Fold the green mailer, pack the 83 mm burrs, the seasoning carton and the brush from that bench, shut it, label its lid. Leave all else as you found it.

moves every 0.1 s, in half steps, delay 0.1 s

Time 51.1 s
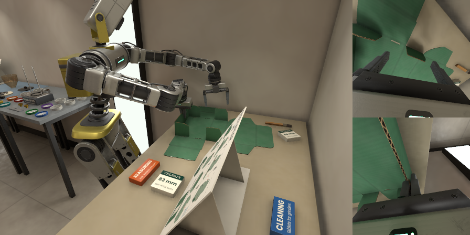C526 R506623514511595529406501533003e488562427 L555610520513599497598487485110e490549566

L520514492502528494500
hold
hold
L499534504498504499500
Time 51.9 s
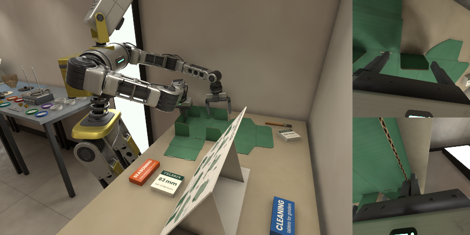C526 R506623514511595529406501533003e488562427 L557624520516599494591483463110e490555562

L483484507
L478474511
L472470512
R502510497 L468470514
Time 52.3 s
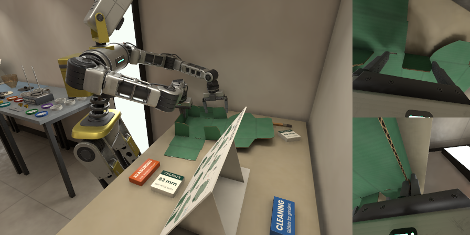C526 R505623514510595530405500532003e488562427 L553621522516598494591482463110e487555567

L465474515500500503500
L462476515505500513500
L461476517508500523500
L462480515510500524500
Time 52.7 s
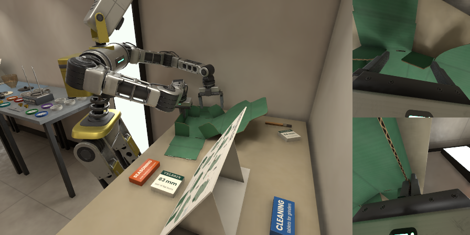C526 R505623514510595530405500532003e488562427 L546614525512599496592488462110e485552573

L464484516508500520489e504482501
L465494515505500513500
L467502516503500507485
L467510516
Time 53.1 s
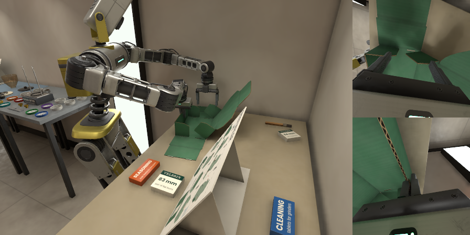C526 R505623514510595530405500532003e488562428 L540611527502600500592498462091e485548574

L470514515501500506495
L472522512
L478528511502500504496
L484532508
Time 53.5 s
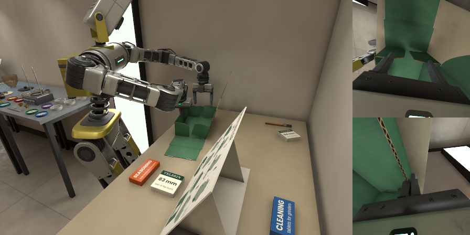C526 R505623514510595530405500532003e488562428 L534612530502600499592498462082e481549578

R506510499500506500522 L492532504503498507493
R506508509499510502500 L496532502
R506504523499512502500 L498528503504500508490
R502496521500508500500
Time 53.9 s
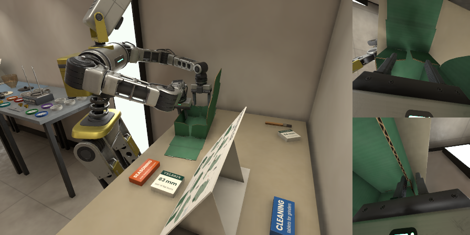C526 R506624516511595528407500536025e488562429 L533613530503600499592497462064e479549580

R503488507 L500524503503500507491
R503446500
R502406494499506502540 L500520503502498504493
R500416466498524503540
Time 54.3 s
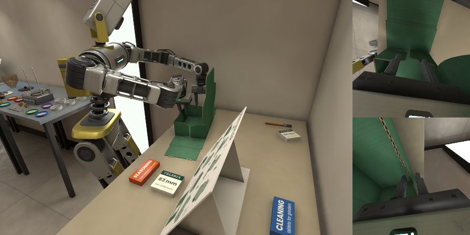C526 R506615517512595528408500539027e488560431 L533614530502600499592498461047e480549579

R497448432495544504540e516472450
R495474413492556504531
R494490408491560506500
R494494408490562508500
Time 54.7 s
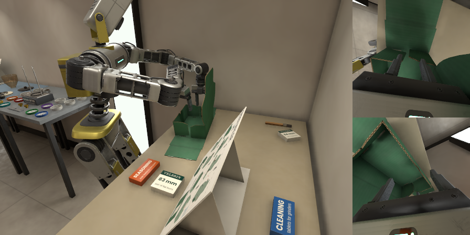C526 R504604502518596519426500567096e491554421 L533614530502600499592498462046e480550579

R492496407490562508500
R491496405491562506500
R492498404491562506500
R492506399494562505500e484506432
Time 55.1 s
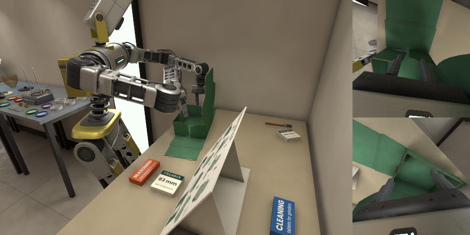C526 R502603481519598504465503594096e491555409 L533614530502600499592498462046e480550579

R494518393498560503500e475508421
R500536392503556500500e462516408
R504552393507550497500
R506562394511546495500
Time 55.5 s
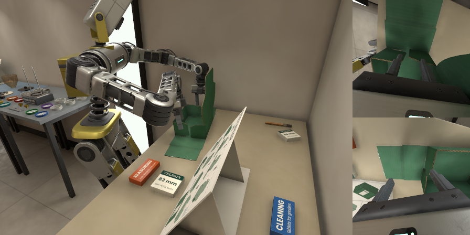C526 R502608458519598496509502600096e485557391 L533614530502600499592498462046e480550579

R509560404512540494500
R506536443506522495500
R503512482501506498500
hold
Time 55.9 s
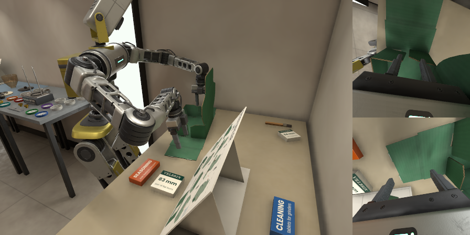C526 R503618441522598498532495595096e472561373 L533614530502600500592498462046e480550579

hold
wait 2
R503500502
R505502503
hold
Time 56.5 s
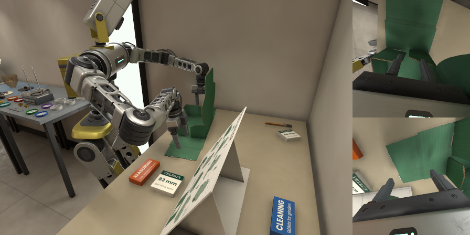C526 R503618441522598498532495595096e472561373 L533614530502600499592498462046e480550579

hold
hold
R512524494504496512500
R522546486507490525500
R526552484509488526500
